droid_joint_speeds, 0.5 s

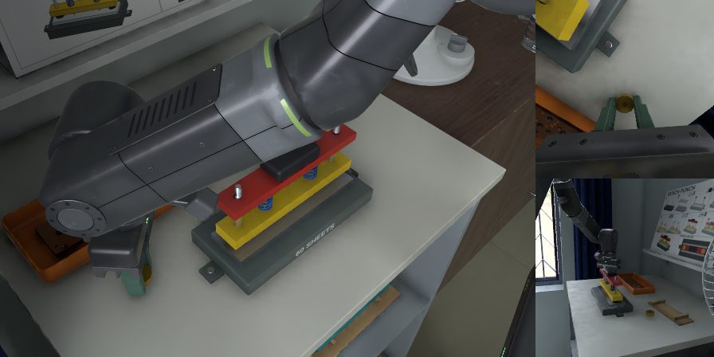R joints -31 50 74 0 56 1, 583 236 15, 0 -1 -100, -50 87 0, 27. Torso joints 427. Camera 273 478 576, 34 -59 -73, -85 -53 3

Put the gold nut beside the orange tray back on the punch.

[0.00, -0.10, 0.00, 0.00, 0.08, -0.16, 1.00, 0.000]
